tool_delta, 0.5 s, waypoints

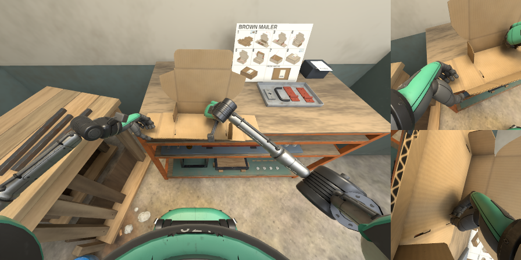R 114 478 423, 54 75 37, -75 23 62, 0, tips 13 34 124, 20 47 123, 5 50 123, -12 50 120, -28 51 109. L -194 453 323, 48 88 0, -1 1 -100, 45, tips 15 -17 124, 21 -77 125, 4 -77 126, -13 -77 122, -27 -79 109. Base. Head 0 46. Camera 495, 0 81 59, 100 0 0

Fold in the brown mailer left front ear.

R508501514501502499500t504519493i501497498m499500500r500500500l500500500 L540489517499507501501t500500500m500500500r500500500l500500500 B500500500 E501500
